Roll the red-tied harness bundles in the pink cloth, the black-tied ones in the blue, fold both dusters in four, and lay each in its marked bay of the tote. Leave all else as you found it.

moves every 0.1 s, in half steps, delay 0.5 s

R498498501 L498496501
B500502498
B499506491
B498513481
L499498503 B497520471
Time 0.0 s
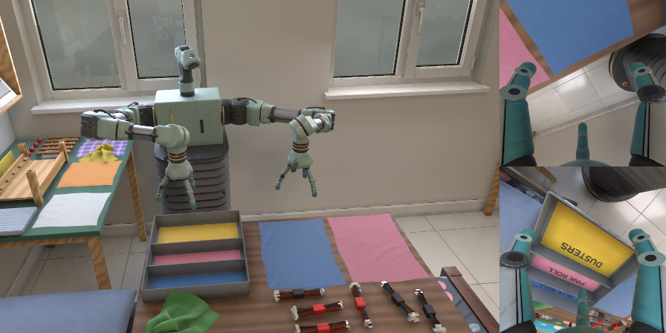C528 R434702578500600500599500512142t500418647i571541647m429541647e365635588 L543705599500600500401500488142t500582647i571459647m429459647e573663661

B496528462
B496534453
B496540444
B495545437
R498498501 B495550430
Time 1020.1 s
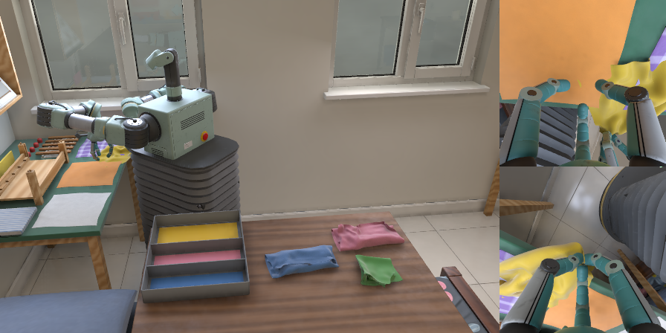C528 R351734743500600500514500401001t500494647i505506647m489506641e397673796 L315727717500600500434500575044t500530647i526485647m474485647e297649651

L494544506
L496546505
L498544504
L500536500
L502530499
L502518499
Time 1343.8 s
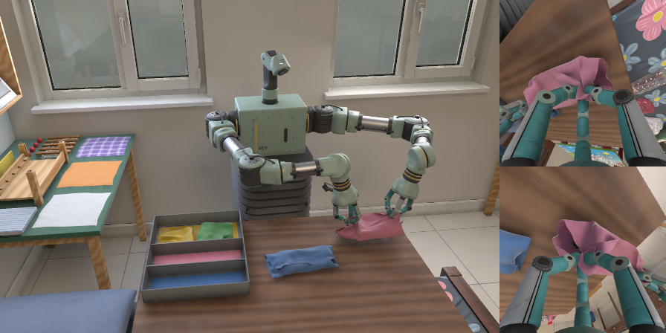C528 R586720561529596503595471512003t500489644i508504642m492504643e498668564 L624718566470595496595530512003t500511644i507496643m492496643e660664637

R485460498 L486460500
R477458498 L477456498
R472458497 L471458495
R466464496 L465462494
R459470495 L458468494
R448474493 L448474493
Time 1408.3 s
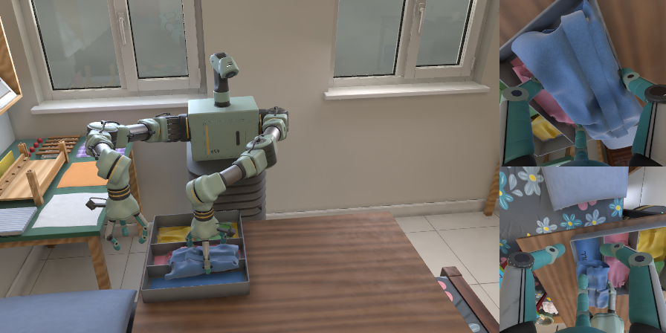C528 R406690500500600500557500582061t500461646i533519647m466520646e378636565 L462717512501600500508500400098t500567646i542470646m458470646e506655568

L505512504500502493500
L505512504500502493500
L503512505500502493500
L506512506499502491500
L504510507500502493500
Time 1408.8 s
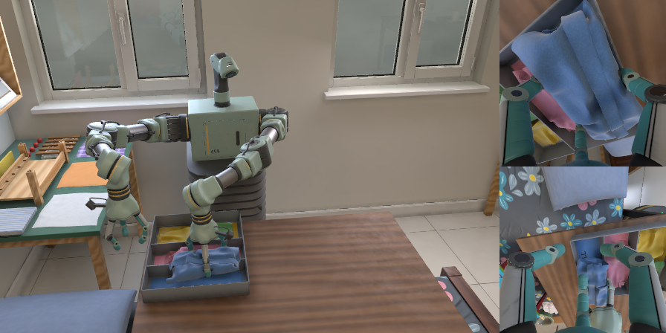C528 R406690500500600500557500582061t500461646i533519647m466520646e378636565 L462720512507600501507500400098t500567646i542470646m458470646e501657569

Re508504495 L504508507e463534512
L504502507500500496500
L505500508
hold
hold
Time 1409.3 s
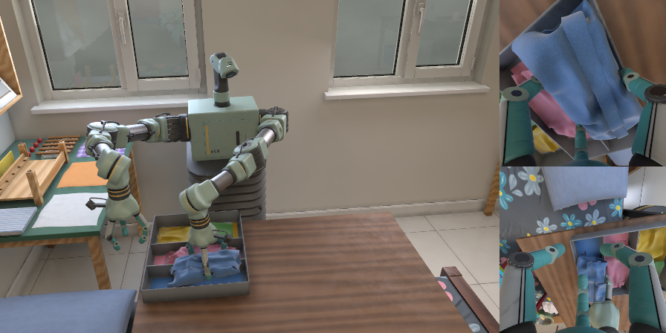C528 R406690500500600500557500582061t500461646i533519647m466520646e378636565 L463723512512599501506501400098t500567646i542470646m458470646e495659570

hold
hold
hold
hold
hold
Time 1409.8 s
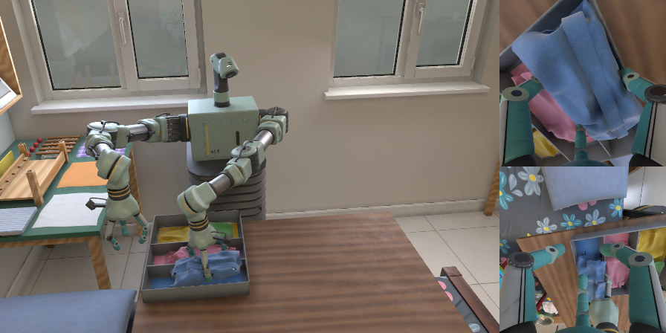C528 R406690500500600500557500582061t500461646i533519647m466520646e378636565 L463724512513599501506501400098t500567646i542470646m458470646e493663571

hold
L504498509
L504500509
L505504508
L505506508
L504506507
L503504508
L503502508
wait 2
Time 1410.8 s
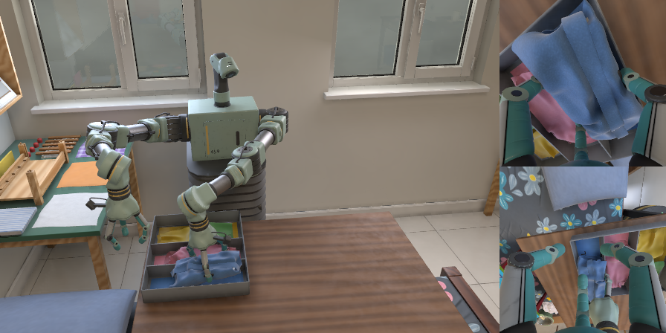C528 R406690500500600500557500582061t500461646i533519647m466520646e378636565 L463725512513599501506500400098t500567646i542470646m458470646e494663571

hold
L504496507501500502500t500490501i500504500m500504500
Lt500496502i507500502m493500502
Lt500506502i519493502m482493502
Lt500514501i526489500m477490501
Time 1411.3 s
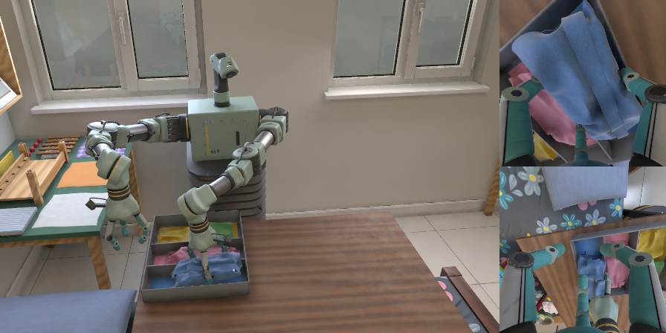C528 R406690500500600500557500582061t500461646i533519647m466520646e378636565 L463726512513599501506500400098t500567646i542470646m458470646e494664571

Lt500517498i525492497m473487497
Lt500519496i516495497m475484494
L504502507t500521493i506498498m477482491
Lt500523492i501500500m480479490
Lm482477489
Lt500524492m483476488
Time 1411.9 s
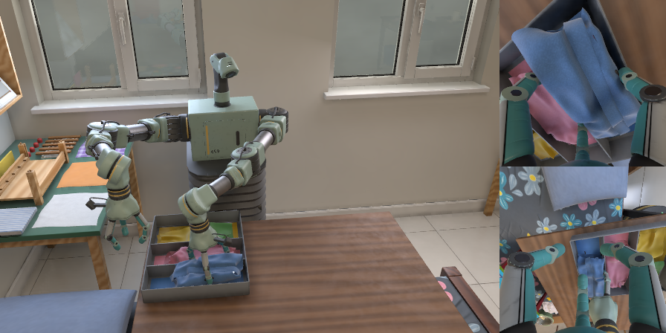C528 R406689500500600500557500582061t500461646i533519647m466520646e378636565 L463726512513599502506501400119t500567650i563461648m444471650e493664571

Lt500525491m485474487
Lt500526491m485473486
Lt500525491m485472484
Lt500526491m485471483
Lm485469481
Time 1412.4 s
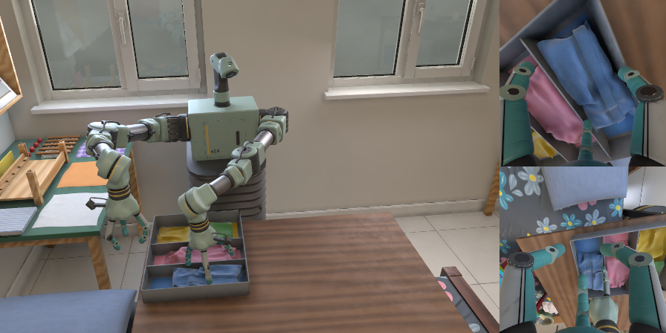C528 R406690500500600500557500582061t500461646i533519647m466520646e378636565 L463725512513599501507500400136t500567650i572458646m428471649e493664571

Lm485469480
Lt500527491m486468480
Lm487468482
Lm487468484
Lt500527490m486467484
Lt500523490m495487495
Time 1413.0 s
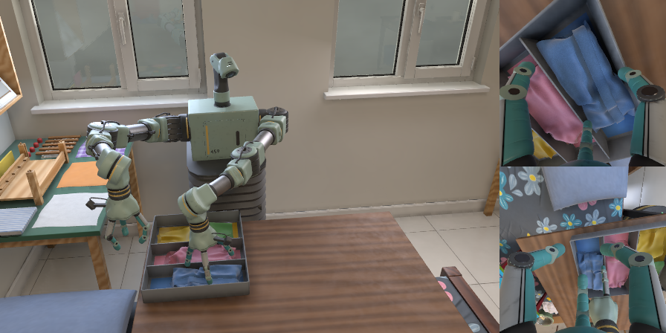C528 R406690500500600500557500582061t500461646i533519647m466520646e378636565 L463726512513599501508500400137t500568649i572459646m428469646e493664571

Lt500497502m509511510
Lt500491506m511518513
Lt500489506
Lt500494503m505510505
hold
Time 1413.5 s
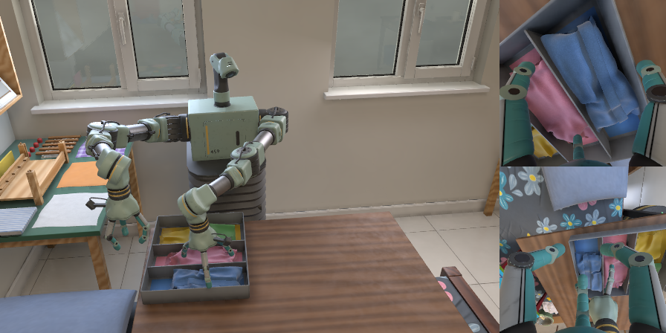C528 R406690500500600500557500582061t500461646i533519647m466520646e378636565 L463726512513599502506501400142t500594639i572459646m417439633e493664571

hold
Lm500501501
hold
hold
hold
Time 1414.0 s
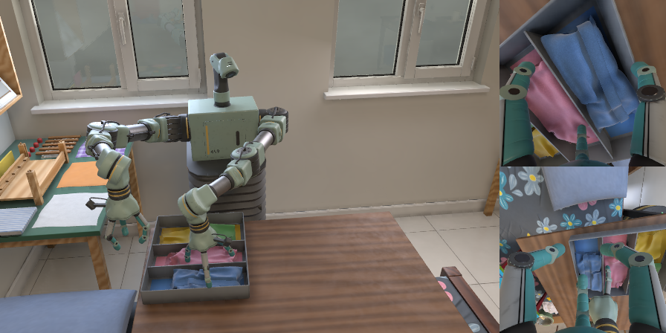C528 R406690500500600500557500582061t500461646i533519647m466520646e378636565 L463726512513599502506501400142t500583646i572459646m428458645e493664571

hold
hold
L505496508
hold
hold
L504494507
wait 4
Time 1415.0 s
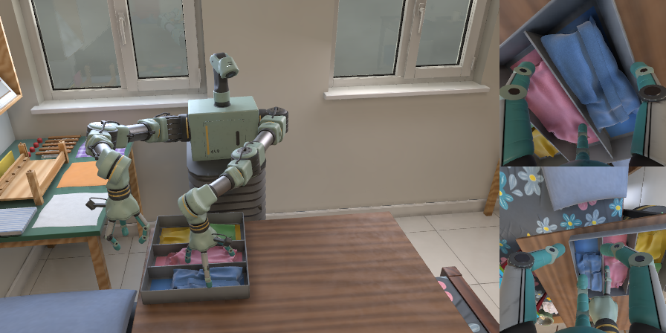C528 R406690500500600500557500582061t500461646i533519647m466520646e378636565 L463726512513599502506501400142t500583646i572459646m428458646e494664571

hold
hold
hold
L504492509
L504486509
L505476508
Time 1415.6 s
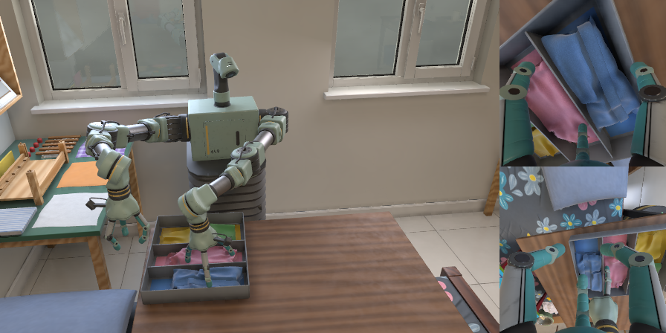C528 R406690500500600500557500582061t500461646i533519647m466520646e378636565 L463726512513599502506501400142t500583646i572459646m428458646e493664571

L508466509
L508458509
L509450511
L510444512499500503500
L511440517498498504500
L513434525498498508500
L515428535499496510500
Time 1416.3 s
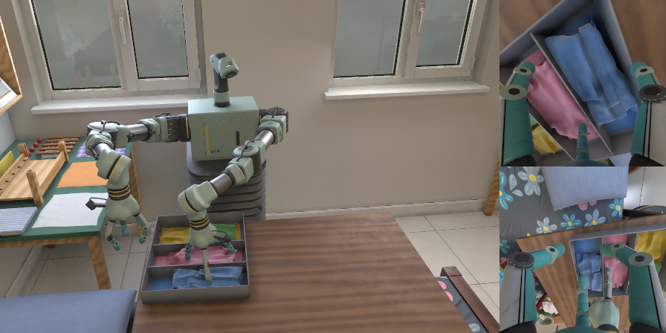C528 R406690500500600500557500582061t500461646i533519647m466520646e378636565 L463721512513599502506501400142t500583646i572459646m428458646e496661570

L520420549500498512500e590462488
L522414560499498513500
L524408570499498513500
L524406575498496511500
L521414570499496510500
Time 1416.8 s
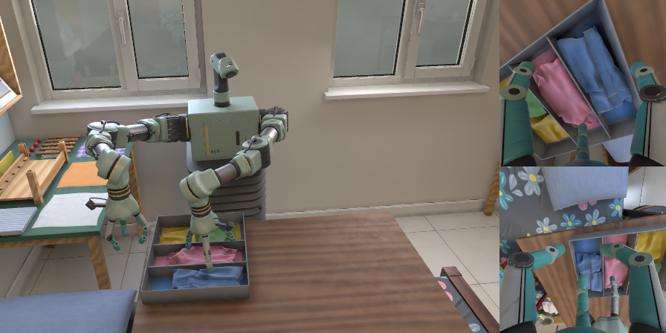C528 R406690500500600500557500582061t500461646i533519647m466520646e378636565 L465710515510600501507500400142t500583646i572459646m428458646e506653568

L518430557
L511454540
hold
L504490509501500502500
hold
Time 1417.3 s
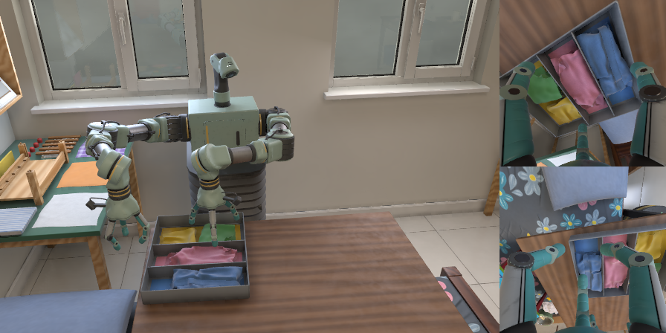C528 R406690500500600500557500582061t500461646i533519647m466520646e378636565 L469692528501600499509499400142t500583646i572459646m428458646e525645567

hold
hold
hold
hold
L500498500
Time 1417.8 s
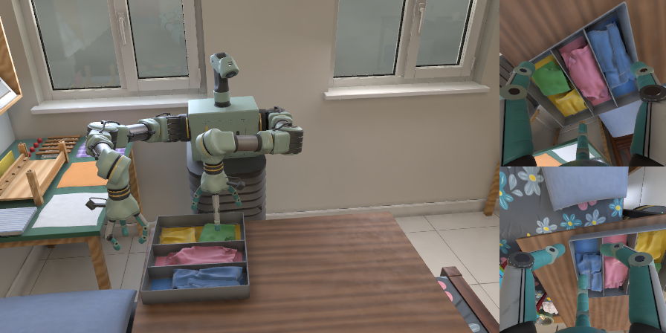C528 R406690500500600500557500582061t500461646i533519647m466520646e378636565 L469688531500600500509500400142t500583646i572459646m428458646e529642568

hold
hold
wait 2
R496494512t500492500i507504500m493504500 L514496510500498500500
R490492521500502500500t500484500i515508500m486508500 L528494518500496500500
R478490533500504500500t500477500i521512500m480512500 L551492531500494500500
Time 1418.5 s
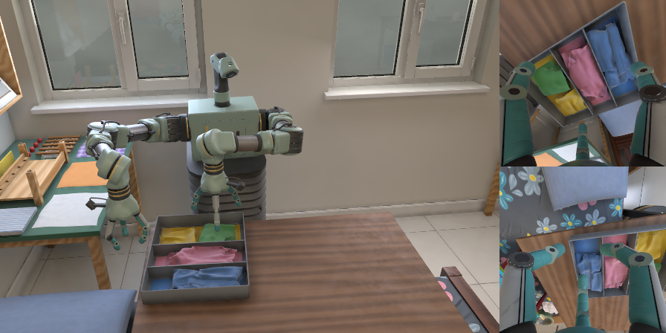C528 R406690500500600500557500582061t500461646i533519647m466520646e378636565 L469688531500600500509500400142t500583646i572459646m428458646e528642568

R472486542500506500500t500477500i524514500m477513500 L567490542500492500500
R467484549500508500500t500472500i522513500m476514500 L579490549500490500500
R465482553500508500500t500481500i518511499 L586488552500488500500e590512514
R464484554500508500500t500490500m489506499 L586488552500488500500
R462484553500508500500t500495500 L587490554502488499500
R462484553500508500500t500496499 L586490552502490499500
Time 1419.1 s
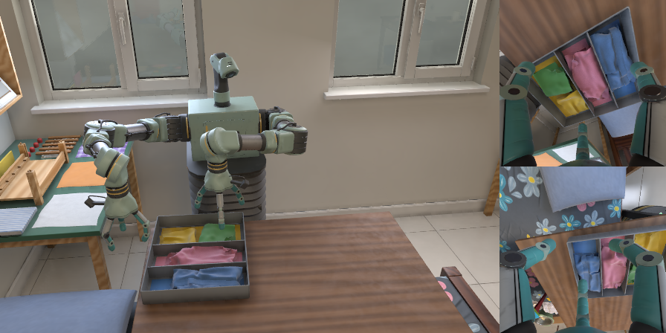C528 R403689505500600500558500581114t500435647i557533647m444533647e373635568 L476688535500600500512500401142t500583646i572459646m428458646e535642568

R462484553500508500500t500498499 L587490554502490499500
R464484554500508500500t500501500 L588488553500490500500
R464484554501510502500 L587488554500488500500
R464484554501510502500 L586488552501488502500
R462484553503510501500 L586490552503488501500
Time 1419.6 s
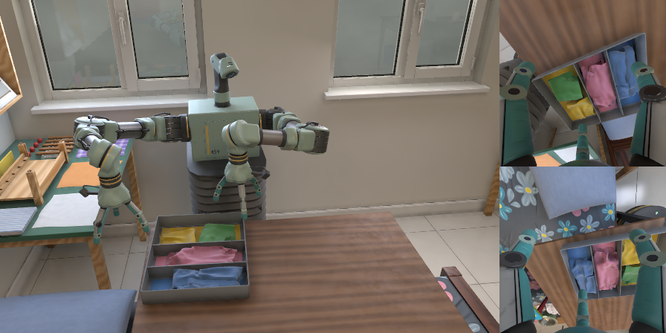C528 R395686514500600499563500578142t500417647i571541646m429541646e362634576 L493686545500600499520499402142t500583646i572459646m428458646e553644572

R462484553502508499500 L586490552502488499500
R462484553502508499500 L586490552502490499500
R462484553500508500500 L587488554500490500500
R464484554500508500500 L587488554500490500500
R465484553500508500500 L588488553500488500500
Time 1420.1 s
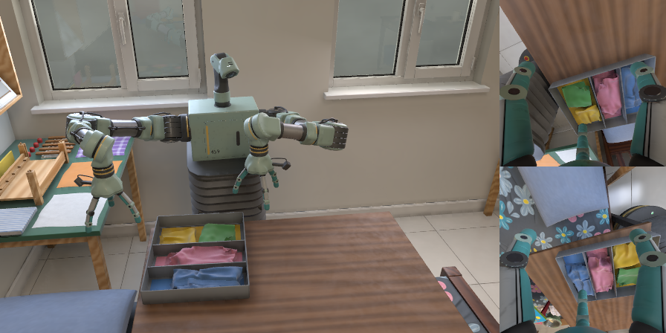C528 R388683524500600500567500574142t500418647i571541646m429541646e353634584 L509684555500600500527500404142t500583646i572459646m428458646e570644580

R465484553500508500500 L586488552500488500500
R464484551500508500500 L586490552500488500500
R463484550501508502500 L582490550500490500500
R469486544501508502500 L571492545502492499500
R475488535 L556492535502492499500
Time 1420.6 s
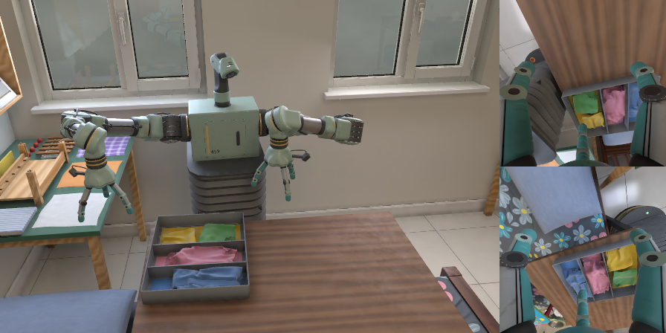C528 R380681534500600500571500570142t500418647i571541646m429541646e346635593 L525682565500600499535500406142t500583646i572459646m428458646e585644591

R486492523 L537494524
hold
hold
hold
hold
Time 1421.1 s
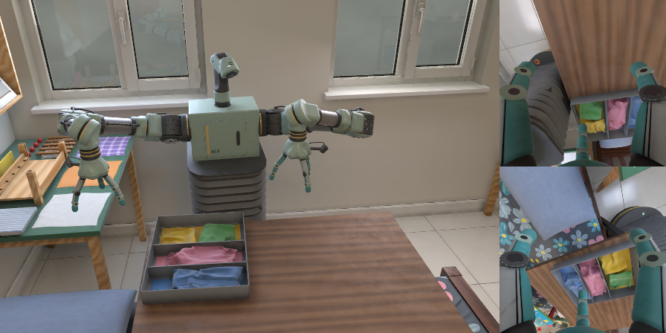C528 R374679542500600500575500567142t500418647i571541646m429541646e340637601 L539681573500600500540500409142t500583646i572459646m428458646e597644604

hold
hold
hold
hold
hold
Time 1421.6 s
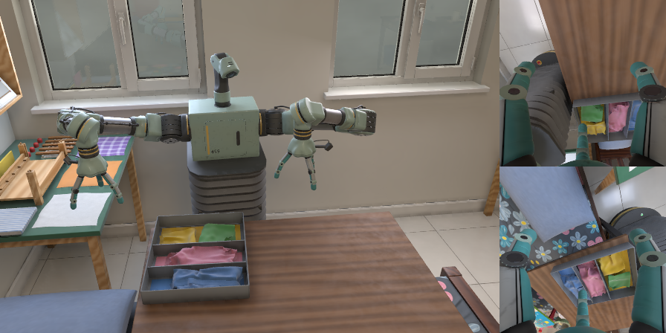C528 R373679543500600500575500566142t500418647i571541646m429541646e339637602 L541681574500600500541500409142t500583646i572459646m428458646e599644606

hold
hold
hold
hold
hold
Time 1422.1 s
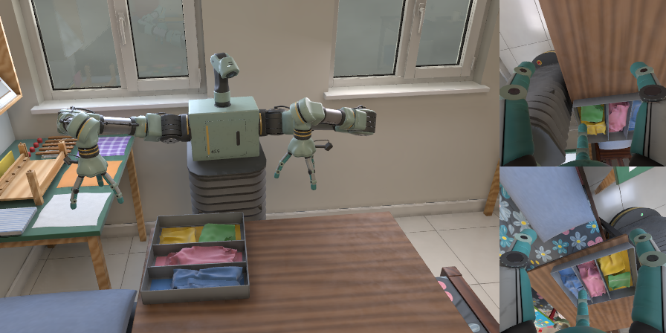C528 R373678543500600500575500566142t500418647i571541646m429541646e340637602 L541681574500600500541500409142t500583646i572459646m428458646e599644606

done
